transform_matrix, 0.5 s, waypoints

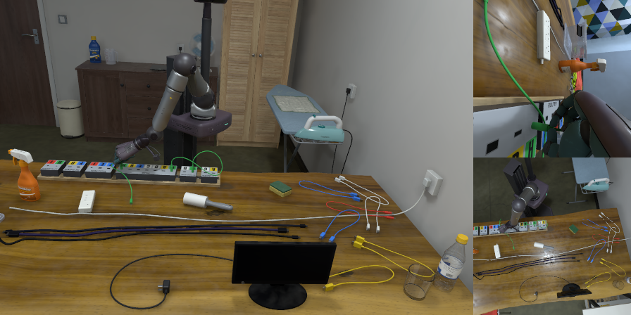R -80 -446 834, -66 8 -75, -14 -99 1, 0, tips 17 37 106, 19 54 108, 7 44 65, -9 41 57, -21 41 52. Base. Camera 1215 -1425 1647, -49 76 -43, 82 57 7
matrix: 0.738 -0.137 -0.661 -0.080 -0.112 -0.990 0.081 -0.446 -0.665 0.014 -0.746 0.834; gripper: 0.000; thumb: 0.017 0.037 0.106; index: 0.019 0.054 0.108; middle: 0.007 0.044 0.065; ring: -0.009 0.041 0.057; little: -0.021 0.041 0.052
base: 0.000 0.000 0.000

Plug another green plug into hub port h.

matrix: 0.739 -0.135 -0.660 -0.066 -0.099 -0.991 0.092 -0.448 -0.666 -0.003 -0.746 0.854; gripper: 0.010; thumb: 0.018 0.029 0.107; index: 0.017 0.066 0.108; middle: 0.006 0.044 0.071; ring: -0.010 0.040 0.066; little: -0.021 0.038 0.057
